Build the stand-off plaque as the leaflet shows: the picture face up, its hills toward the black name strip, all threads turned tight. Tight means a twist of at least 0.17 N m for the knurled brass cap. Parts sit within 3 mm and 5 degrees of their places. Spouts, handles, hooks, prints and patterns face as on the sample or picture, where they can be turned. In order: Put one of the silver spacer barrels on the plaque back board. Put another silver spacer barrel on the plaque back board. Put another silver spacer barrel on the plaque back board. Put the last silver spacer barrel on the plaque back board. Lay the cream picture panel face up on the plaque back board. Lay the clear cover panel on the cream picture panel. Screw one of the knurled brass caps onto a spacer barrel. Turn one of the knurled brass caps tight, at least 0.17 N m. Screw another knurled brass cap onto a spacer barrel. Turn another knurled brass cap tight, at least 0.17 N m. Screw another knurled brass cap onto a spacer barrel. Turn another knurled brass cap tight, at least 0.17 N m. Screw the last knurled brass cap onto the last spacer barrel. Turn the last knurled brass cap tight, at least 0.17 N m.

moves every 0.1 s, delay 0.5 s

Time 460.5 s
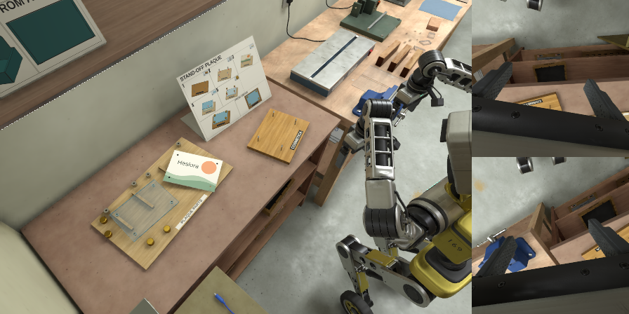C554 R638689433500600500416500446110e704661423 L592698395500600500416500446110e589672329

hold
R500498500 L500498500
R500494500e500494500 L500493500e500494500
R500487500e501486500 L500487500e500486500
R500481500e501480500 L500482500e500480500
R500476500e499479500 L500477500e501478500
R500473500e497479500 L500473500e501477502
R500474500e498479500 L501474500e501477501
R500478500e500479500 L500478500e500478500
R500480500e500479500 L500479500e500479500
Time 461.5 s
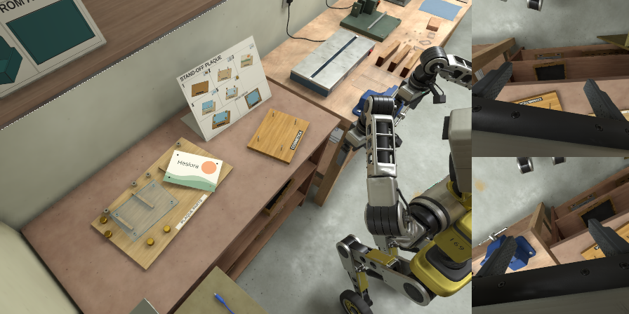C554 R638685433500600500416500446110e704658423 L592694395500600500416500446110e589669329

R500481500e501479500 L500481500e500480500
R500480500e500479500 L500480500e500480500
R500480500e500479500 L500480500e500480500
R500480500e500479500 L500479500e500479500
R500479500e500479500 L500479500e500479500
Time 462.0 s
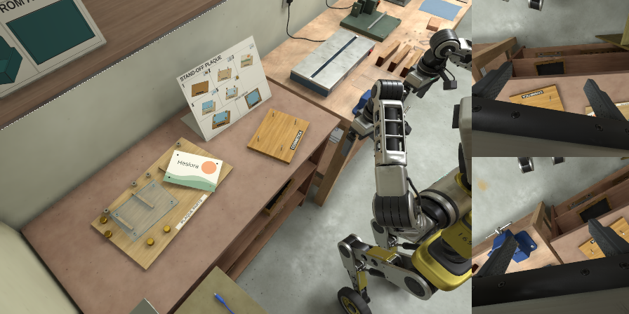C554 R638672433500600500416500446110e703647423 L592681395500600500416500446110e589657329

R500478500e500479500 L500479500e500479500
R500479500e500479500 L500479500e500479500
R500480500e500479500 L500480500e500479500
R500482500e501479500 L500482500e499480499
R500486500e503478500 L500486500e498482498
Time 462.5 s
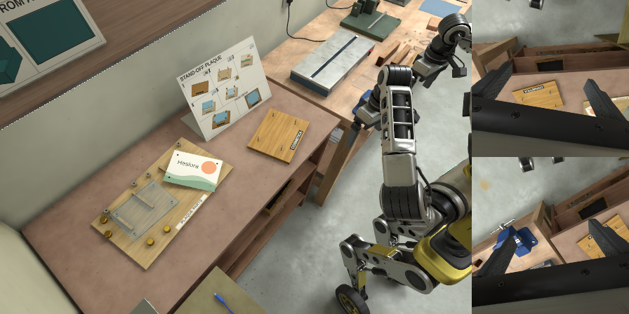C554 R638661433500600500416500446110e703636422 L592670395500600500416500446110e589646329

R500492500e503485500 L500492500e498488498
hold
hold
hold
L500499500
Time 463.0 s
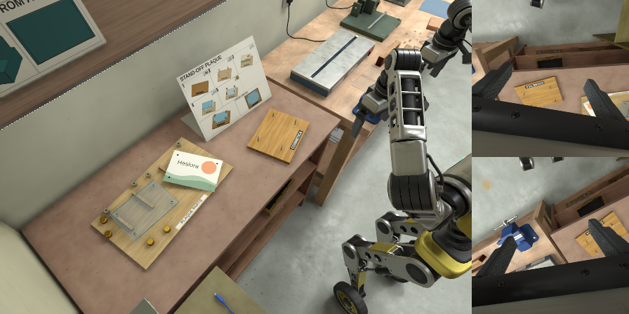C554 R638650433500600500416500446110e703624422 L592659395500600500416500447110e589635329

hold
B500500502
B500500508
B500500517
B500500526
B500500535
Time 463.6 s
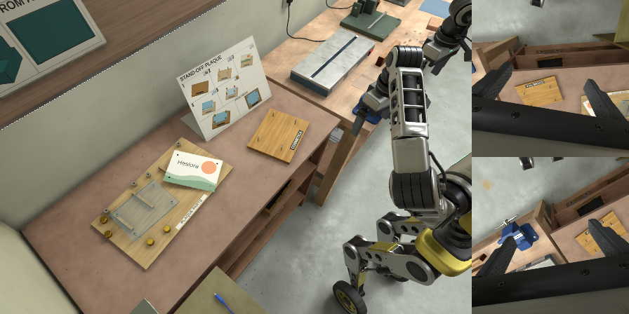C554 R638649433500600500416500446110e704621422 L592658395500600500416500446110e589632329

L500500499 B500500544
R499500499 B500500552
B500500558
B500500564
B500500570
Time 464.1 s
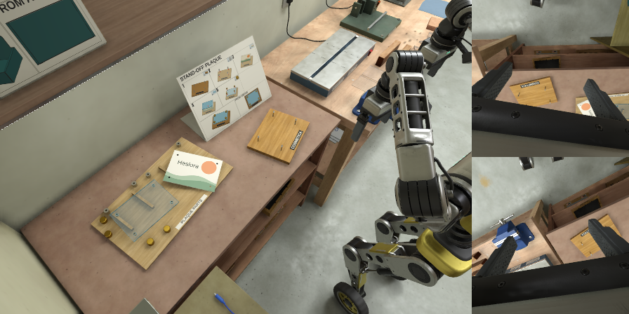C554 R634649430500600500419500442110e702621423 L590658389500600500419500442110e591632324

L500499499 B500500575
B500500578
B500500580
L500500500 B500500582
B500500583
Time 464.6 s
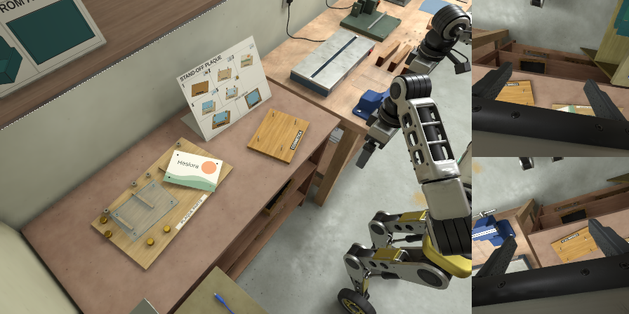C554 R621649417500600500433500426110e689621425 L587658368500600500433500426110e600632306

B500500583
B500500582
B500500579
B500500575
B500500571
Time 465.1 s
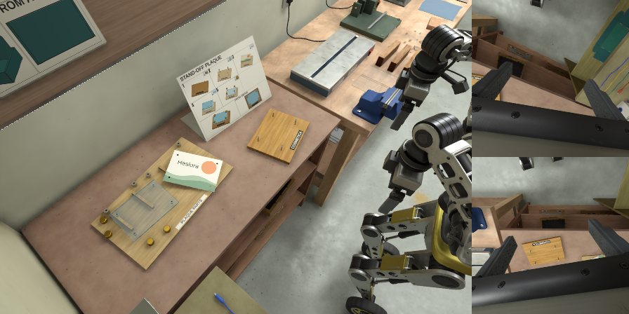C554 R608649395500600500458500409110e672621422 L590658338500600500458500409110e621632283

B500500566
B500500560
B500500553
B500500545
L499500501 B500500537
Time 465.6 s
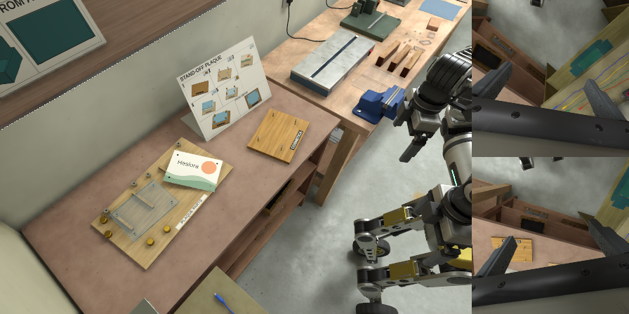C554 R603649371500600500486500401110e655621415 L602658311500600500486500401110e648632267

B500500528
R500500501 B500500519
B500500510
B502500504
B509500503
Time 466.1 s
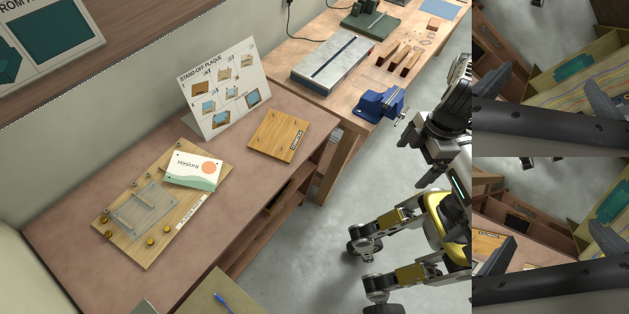C554 R603649353500600500506500400110e645621407 L614658295500600500506500400110e669632260

B519500505
B529500508
R497501500 L497501500 B539500511
B547501513
B554501515
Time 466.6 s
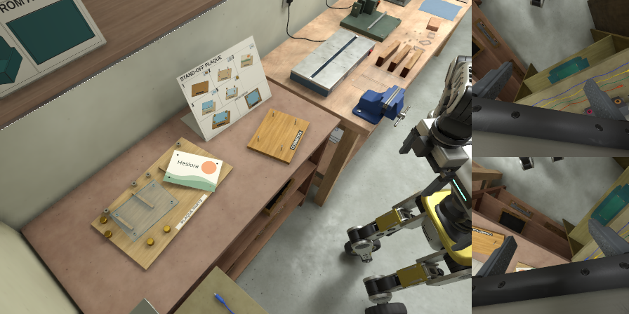C554 R603649349500600500511500401110e642621404 L617658291500600500511500401110e676632260

B560501517
B565501519
B568501519
B569501520
B569501520
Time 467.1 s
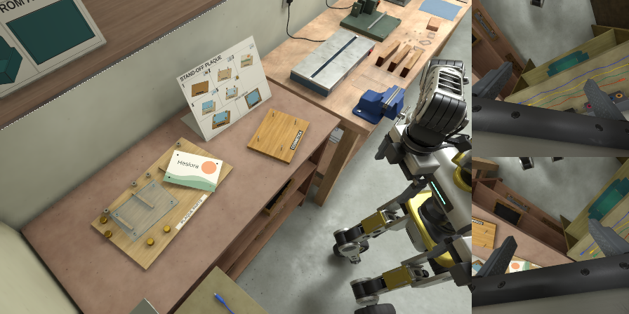C554 R585649344500600500515500401110e624621401 L601658286500600500515500401110e662632257

L501500500 B567502519
B564501518
B560501517
B554501516
B547501514
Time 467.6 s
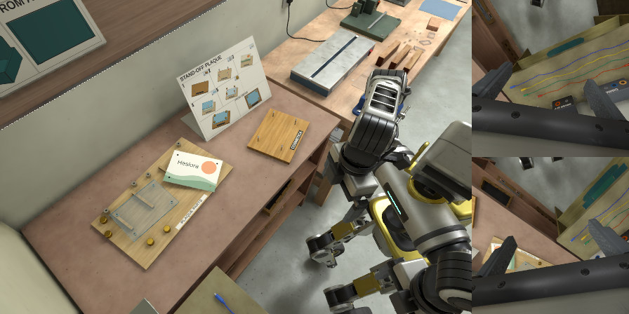C554 R551649331500600500522500402110e587621392 L571658275500600500522500402110e635632251

B539500511
B531500508
B521500506
B510500503
B502500499
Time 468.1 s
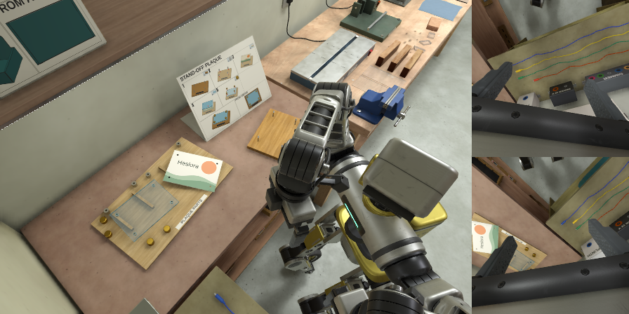C554 R521649318500600500528500404110e553621380 L545658263500600500528500404110e610632243

B499500493
B500500486
B500500478
B501500471
B500500464
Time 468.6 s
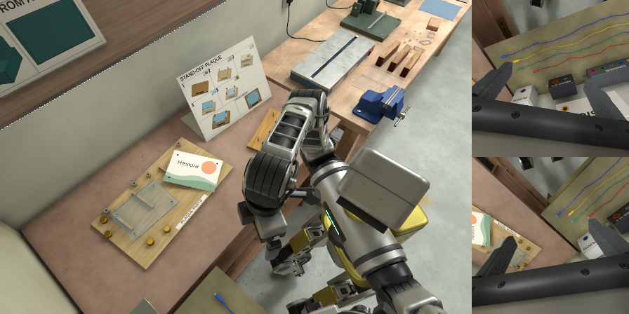C554 R510650312500600500530500405110e538621374 L535658258500600500530500405110e599632239

R500499501 L499500501 B500500458
B500500452
R500500501 B501500446
B500500440
B500500435
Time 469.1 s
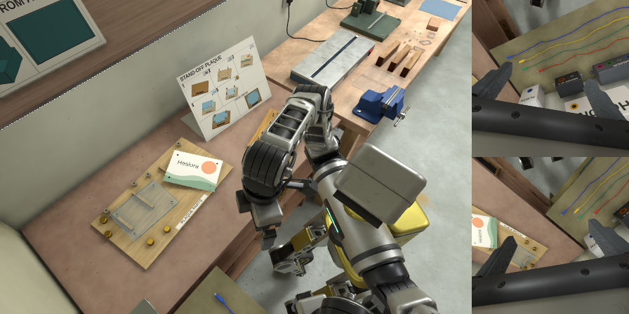C554 R509649319500600500523500403110e540621377 L530658263500600500523500403110e593632238

B500500431
B500500427
B500500423
B500500420
B500500418
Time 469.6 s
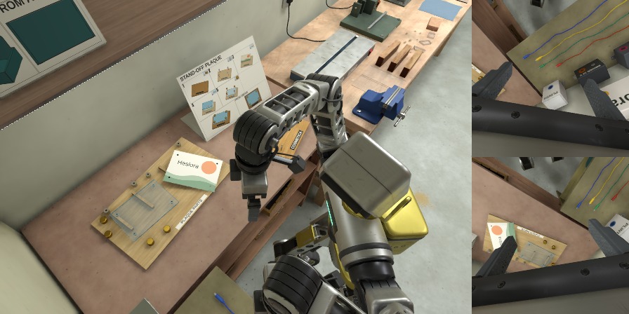C554 R505649336500600500503500400110e547620387 L515658277500600500503500400110e573632240

B500500416
B500500415
B500500414
B500500415
B500500416
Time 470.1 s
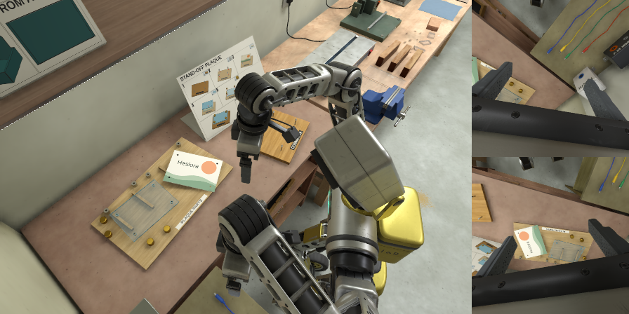C554 R507649360500600500475500403110e561620397 L499658300500600500475500403110e545632249

B500500417
B500500418
B500500421
B500500425
R500500500 B500500429
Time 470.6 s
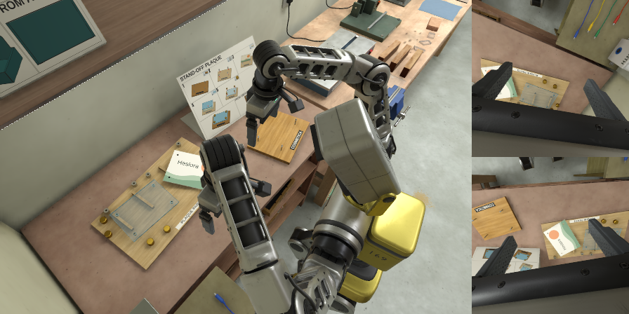C554 R516649385500600500446500416110e579620403 L490658331500600500446500416110e518632268

B500500433
B500500437
B500500443
B500500449
B500500455
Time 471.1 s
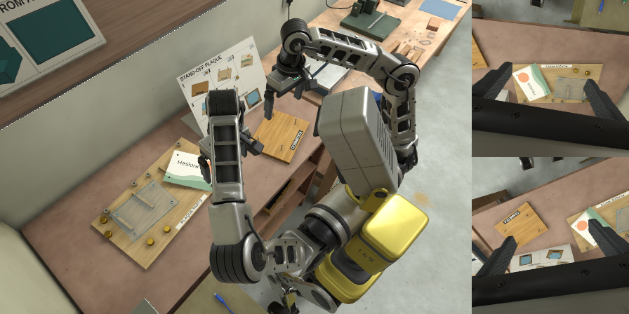C554 R531649405500600500424500435110e597620404 L491658361500600500424500435110e499632292

B500500461
B500500467
B500500474
R499500499 B500500482
L499500499 B500500489
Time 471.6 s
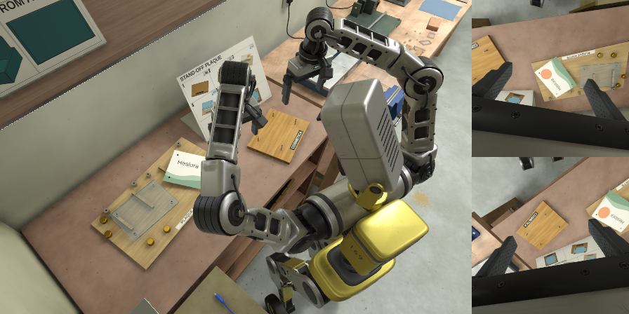C554 R546649416500600500412500453110e611620401 L497658382500600500412500453110e490632314

hold
hold
L497502499500498500495
L485511497498491499500
L470521494497481498494
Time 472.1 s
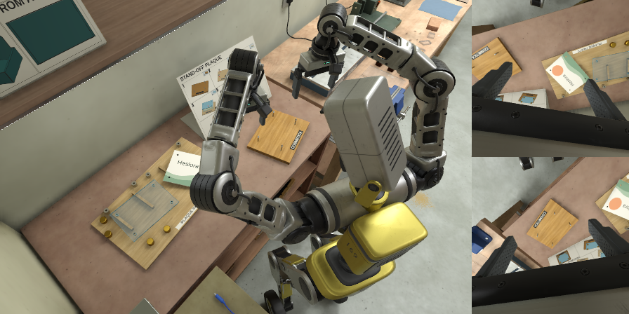C554 R554649420500600500407500462110e617621398 L502658391500600500407500462110e487632326

L460528492496471497500
L457530491496465497494
L457531492496463496500
L457531493496462496494e489515490
L456531493497462495500e491514490
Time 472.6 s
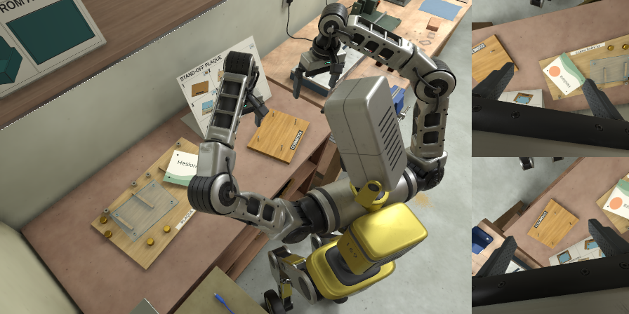C554 R554649420500600500407500462110e617621398 L497661390501600498411500454099e486633326

L457531493498462495495
L457531493499462495500
L456531494499462495494
L456531494500463495500
L456531494501463496494
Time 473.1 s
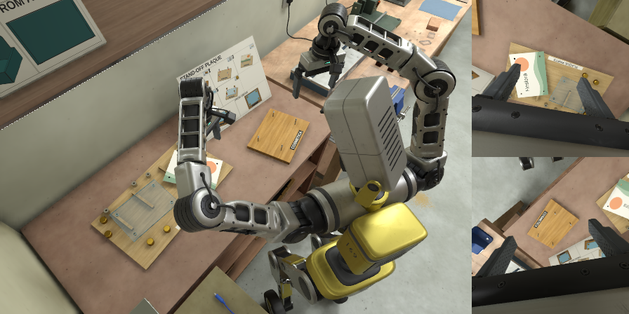C554 R554649420500600500407500462110e617621398 L477676386510599495452500412087e478642320

L455531494502462496500
L455531495503462496494
L454531495503462496500
L454531496504462497494
L453531495504462497500
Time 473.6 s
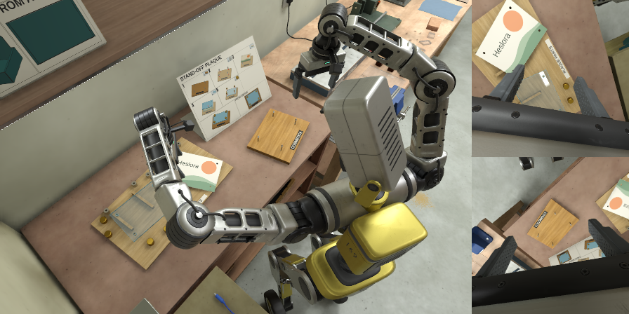C554 R554649420500600500407500462110e617621398 L451694382522597506527500404070e472652316

L452530495505463498494
L452530495505463499500
L452531495506462500494
L451530495506462500500
L450530494506462501494
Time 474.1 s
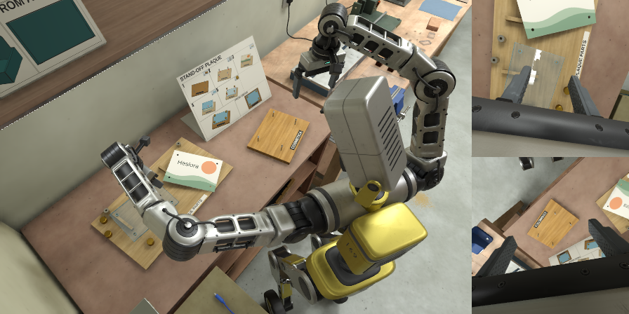C554 R554649420500600500407500462110e617621398 L427711379518595527583500445058e468663313

L451529494505463502500
L453527494505465503496
L459524494504472503500
L465521495504479503500e495504527
L474515498503486502500
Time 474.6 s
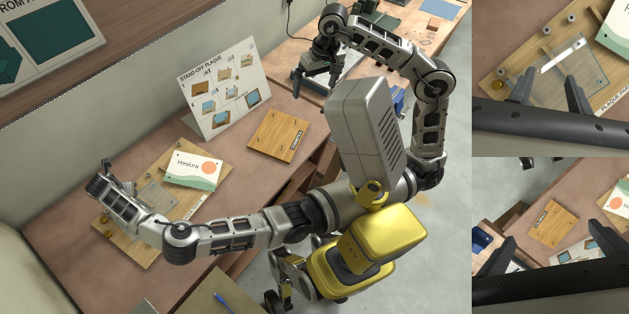C554 R554649420500600500407500462110e617621398 L401728376496591542599499511040e464672314

L487507501501494502500
hold
hold
hold
L500508501500506500492
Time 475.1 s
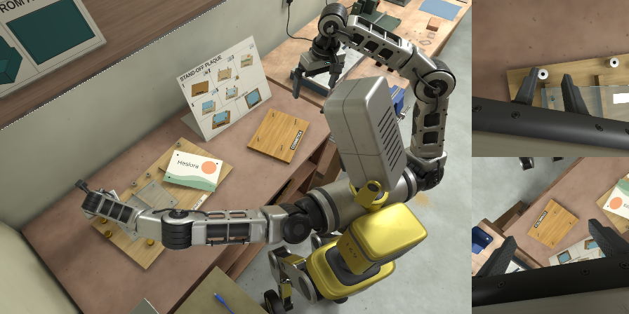C554 R554649420500600500407500462110e617621398 L379741371471587540580500560036e461676324

L501515501500511500500
L501518501500508500500
L501517502500503499500e500507514
L500512501e500500517
L499505500500500501500e499497511
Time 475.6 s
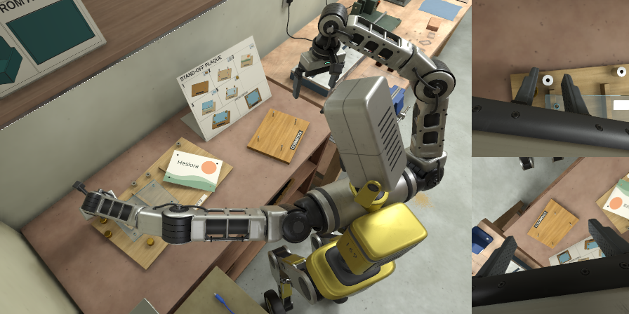C554 R554649420500600500407500462110e617621398 L377742372469586539579500561035e461678327

Le499497504
hold
L500500501500500500488
hold
hold
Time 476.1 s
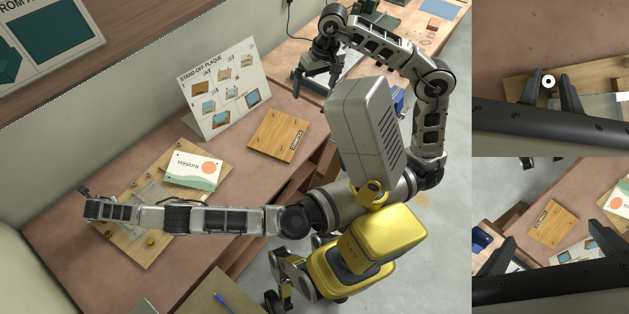C554 R554649420500600500407500462110e617620398 L378750372474587542584500554028e460683334

hold
hold
hold
L501483500
L502467500501501500500
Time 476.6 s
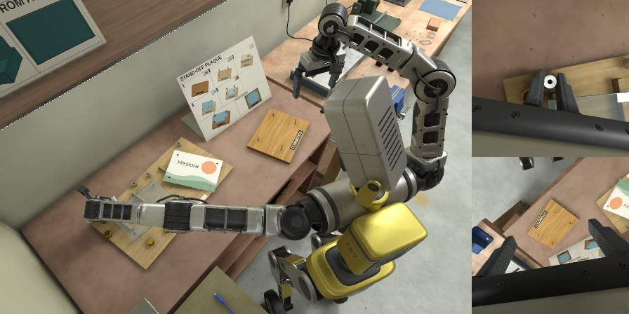C554 R554649420500600500407500462110e617620398 L378750372473587542584500554018e460682335

L509464500502504500500
L516472500503507500500
R500500500 L523482501506511500500e507478474
L529490501508515501500e507485470
L533496501509517501500
L536498501509518501500
L535498502509518501500
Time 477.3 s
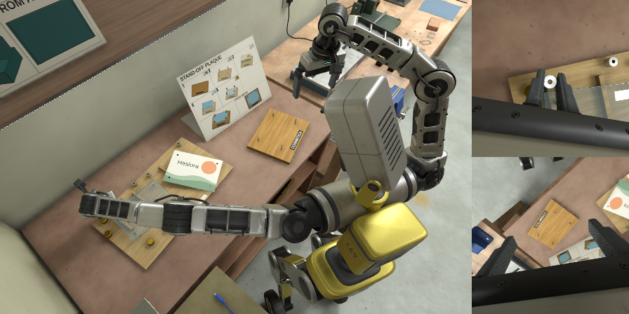C554 R554649420500600500407500462110e617620398 L380739372474586545586500550018e461674331

L535497502509518501500
L534497503509518501500
L533497503508518501500
L532498503508518501500
L531498503507518501500
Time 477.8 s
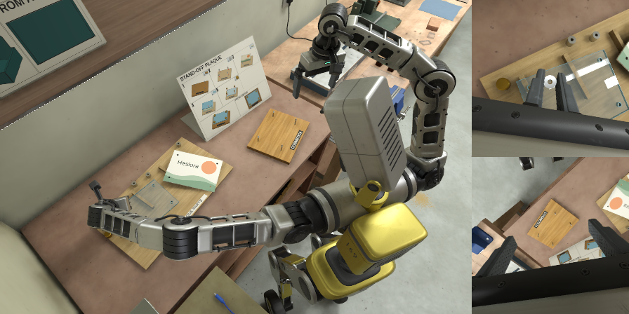C554 R554649420500600500407500462110e617621398 L397735373488578562597496523018e465667315

L530499504507518502500
L530499506507519502500
L529499507507519502500
L528499508506519502500
L528499510505519502500
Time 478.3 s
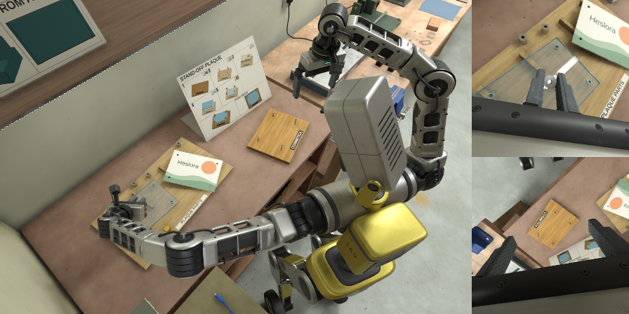C554 R554649420500600500407500462110e617621398 L414734374509567574599498490018e469668305

L528499513505519502500
L529499517505519503500
L529500520504519503500
L531500525502518503500
L534500530501517503500
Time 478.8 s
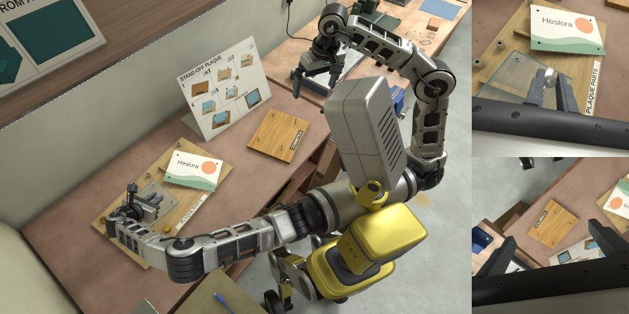C554 R554649420500600500407500462110e617621398 L430733378532559574590505457018e469671303

L536500535500516504500
L538501538499515504500
L539500540498512504500
L539500541497509504500
L540500541496506504500
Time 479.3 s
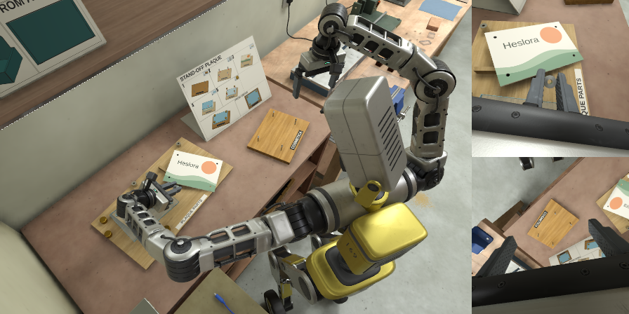C554 R554649420500600500407500462110e617621398 L446733389553557563570513429018e466678306

L541500540496504504500
L542500538496503504500
L543500538496503503500
L544500537495502503500
L545501535495501504500
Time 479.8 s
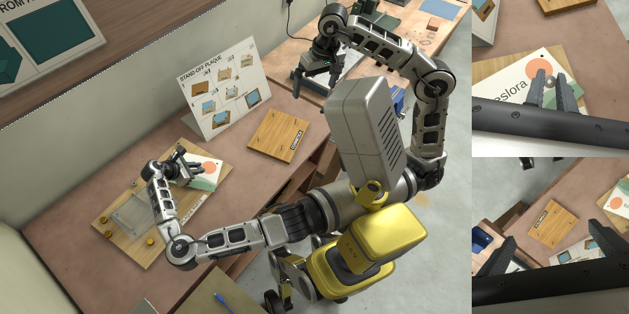C554 R554649420500600500407500462110e617621398 L467733410562563547550514415018e463699317

L545500534496500504500
L546500534497500503500
L546500534496499503500
L546500533496499503500
L547499532496499503500
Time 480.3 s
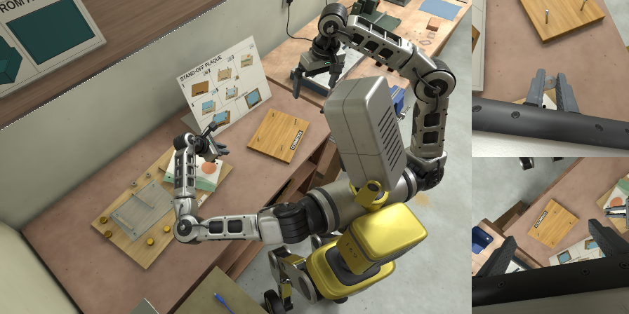C554 R554649420500600500407500462110e617621398 L490733431560571538545510411018e463712338

L548499531497499503500
L549499531497498504500
L549499530497498504500
L549499529497498503500
L549499529497498503500
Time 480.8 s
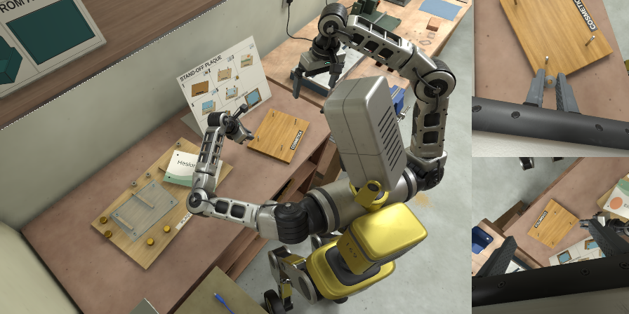C554 R554649420500600500407500462110e617621398 L512733447556576533545506411018e470715362

L549499530496498503500
L549499529496498503500
L544499526497498503500
L538499523498498503500
L524499515
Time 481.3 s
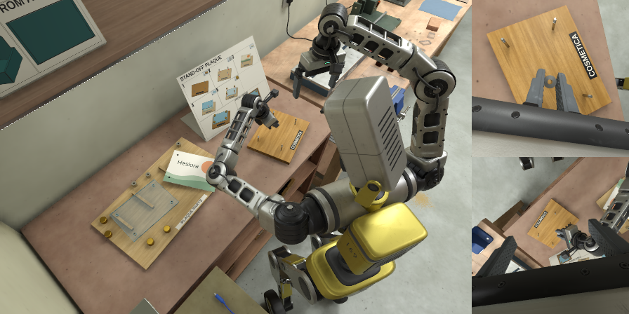C554 R554649420500600500407500462110e617621398 L540732465549582529547503412018e485712385

L510500506
hold
L499500500500500500500
hold
hold
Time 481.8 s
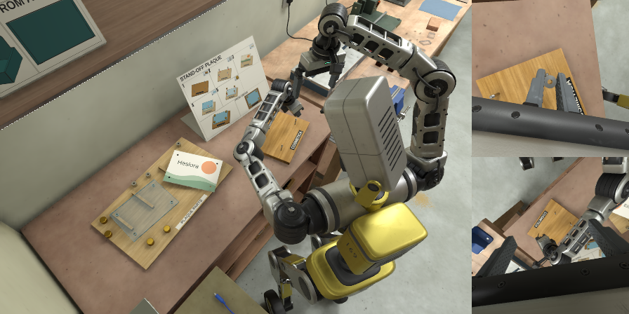C554 R554649420500600500407500462110e617621398 L564732479543587525550500413018e507703402

L500507500
L500515501
L499518501
L499515500
L499512500
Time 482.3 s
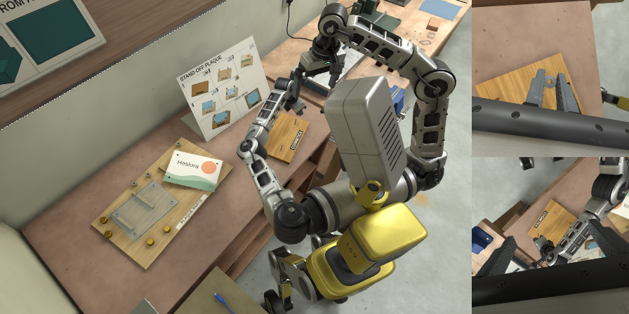C554 R554649420500600500407500462110e617621398 L564732480543587525550500413018e510702403

L500509500
L500505500
hold
hold
L500508500
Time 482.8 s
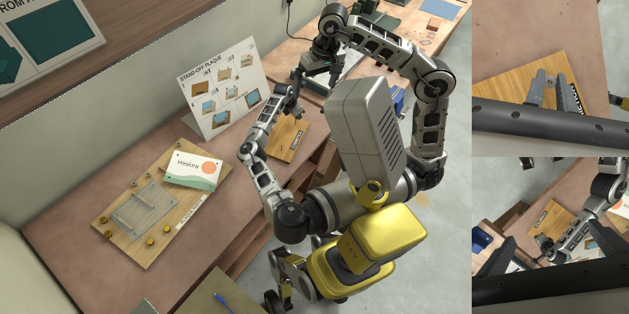C554 R554649420500600500407500462110e617621398 L564739480543587525550500413018e510705403

L500516500
L500519500
L499522500499500500518
L500514500
hold
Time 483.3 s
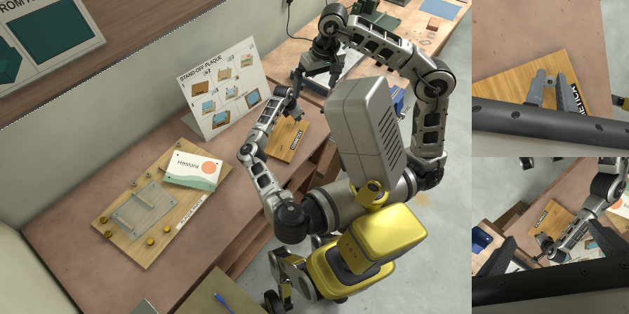C554 R554649420500600500407500462110e617621398 L564741480543587525550500413018e510707402

hold
hold
hold
L498484500500495500500e497497500
L495468499500490501500
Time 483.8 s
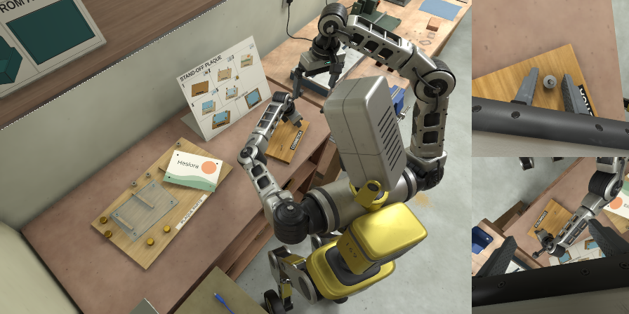C554 R554649420500600500407500462110e617621398 L564749480544586525550500413036e511710401

L482462494500486501500
L469467487499483501500
L456480482499481501500
L451493479499481501500
L448500477499482501500
L448500477498482500500
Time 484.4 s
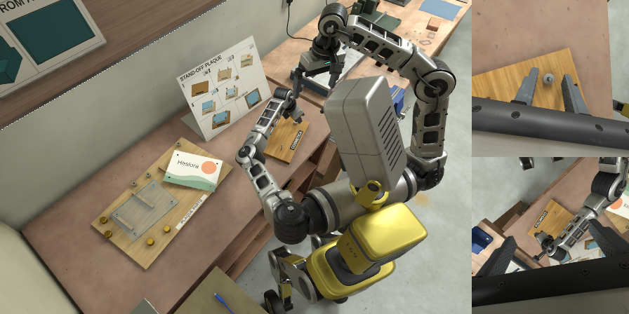C554 R554649420500600500407500462110e617620398 L563740480540587529558500418036e509709401

L447500477498481500500
L447501476498481501500e472505469
L448501476498482501500
L448501476498482501500
L447500476498482501500
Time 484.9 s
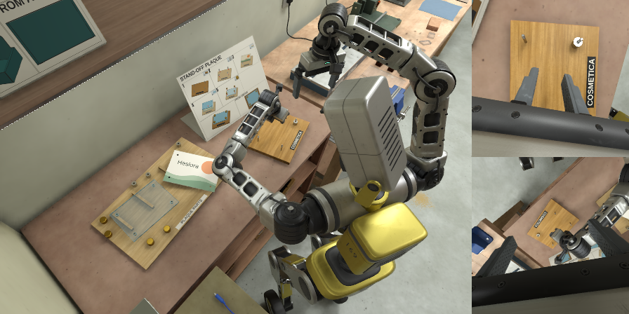C554 R554649420500600500407500462110e617621398 L538733469527588540582501443036e490708391

L447500476498481500500
L448500476498481500500
L448501476498482500500
L448501476498482501500
L447500475498481500500
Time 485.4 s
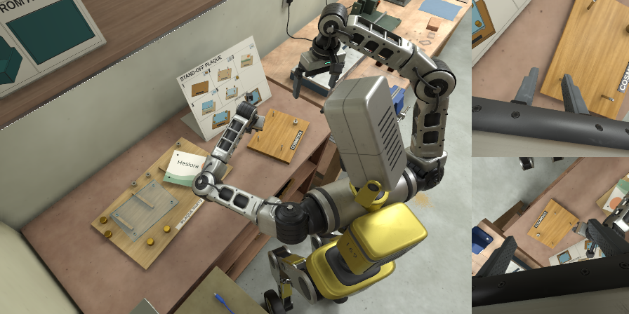C554 R554649420500600500407500462110e617620398 L510733456512589544597500474036e474709373

L447500475498481500500
L447500475498481500500
L448500475499482500500
L449501475499482500500
L448500475498481500500
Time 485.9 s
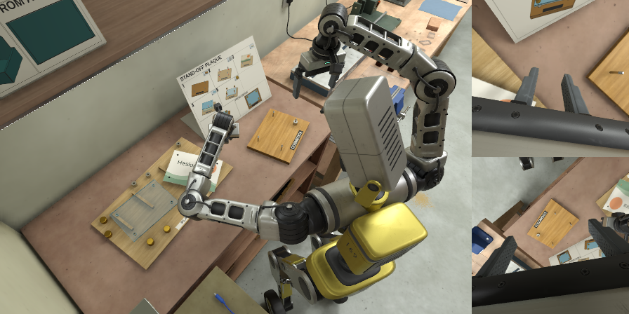C554 R554649420500600500407500462110e617620398 L485733444498590543600500505036e465707356

L448500475498481499500
L448501474498481499500
L448501474499481499500
L449500474499481500500
L449499474499482500500
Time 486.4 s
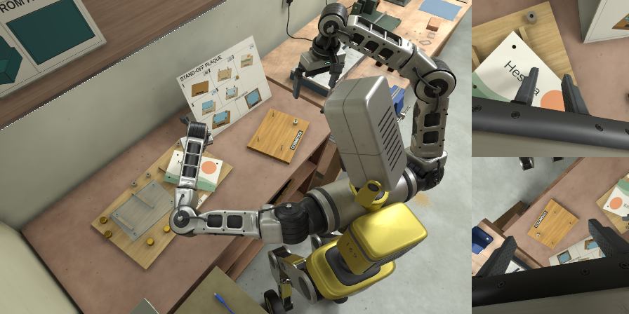C554 R554649420500600500407500462110e617620398 L454733429483592537591500542036e461703341

L449499474499482499500
L449501474499481499500
L450506475499481499500
L453512477499482499500
L466520483499486500500
